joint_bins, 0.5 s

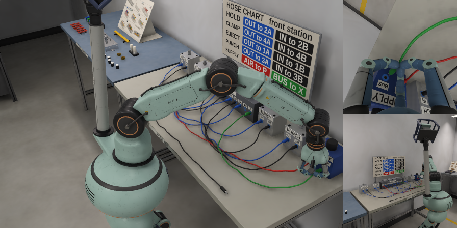R joints 42 50 67 14 54 -145, 497 -421 43, 14 2 -99, -10 99 0, 0, tips 0 -10 134, 7 4 133, -3 4 133. Torso joints 291. Base. Camera -381 -1052 1004, 37 74 -56, 87 -48 -7

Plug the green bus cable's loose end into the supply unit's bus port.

131 124 139 146 110 121 1 128 128 128 128 128 128 128 128 128 128 128 128 128
